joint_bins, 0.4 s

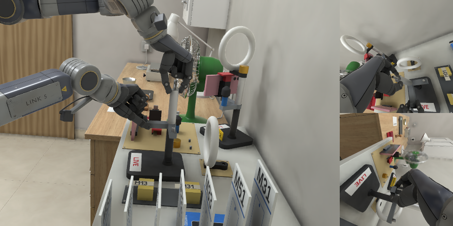R joints 24 56 -76 90 59 -42 -68, 547 83 133, 73 22 -65, -29 96 0, 7, tips 16 31 125, 17 61 126, 6 45 62, -10 43 56, -22 41 51. L joints 16 98 -89 72 60 -94 89, 614 101 231, 0 0 -100, -83 -56 0, 8, tips 17 -30 124, 16 -64 125, 7 -44 69, -10 -42 62, -21 -41 56. Torso joints 585. Camera 733 -658 453, -15 92 -35, 98 20 9

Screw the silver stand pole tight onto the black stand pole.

128 128 128 128 128 128 128 0 128 128 128 128 128 128 128 128 128 128 128 128 128 128 128 128 128 128 128 128 128 128 0 125 122 126 129 134 126 128 128 128 128 128 128 128 128 128 128
